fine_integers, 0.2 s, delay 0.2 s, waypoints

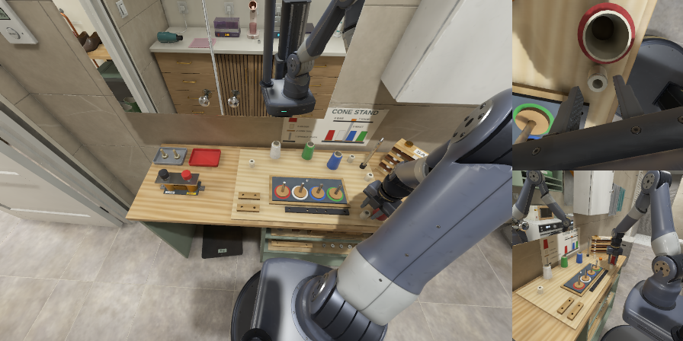R 404 -167 66, 0 0 -100, -77 -64 -1, 40. Base. Camera 12 170 718, 58 14 -80, 23 -97 0
40372,-16669,6572,-28418,13254,-21,4006,0,0,0

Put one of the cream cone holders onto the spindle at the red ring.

40415,-16673,4285,-28453,13168,-18,4006,-4,11,3
